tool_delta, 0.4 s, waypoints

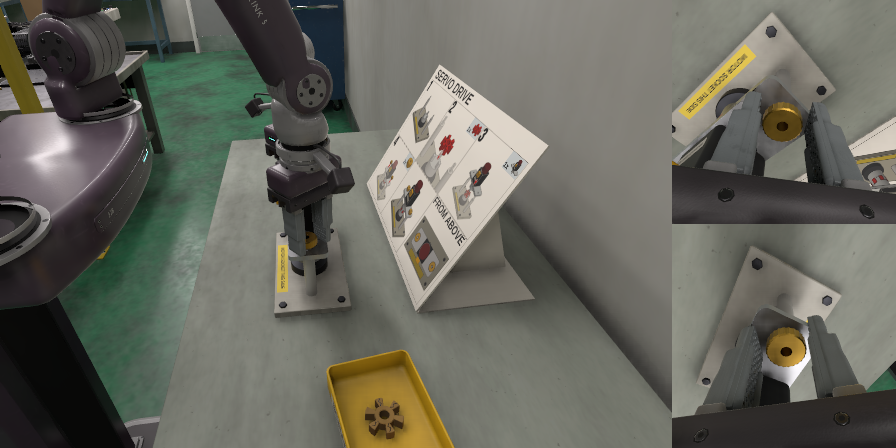R -51 367 518, -1 100 -1, -72 -1 -69, 38. L -74 366 670, 0 100 0, 72 0 69, 37. Base. Camera 489, -2 55 83, 100 4 0

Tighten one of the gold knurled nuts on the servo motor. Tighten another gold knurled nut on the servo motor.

R499504500501500562462 L499503500501501561463 B500500500
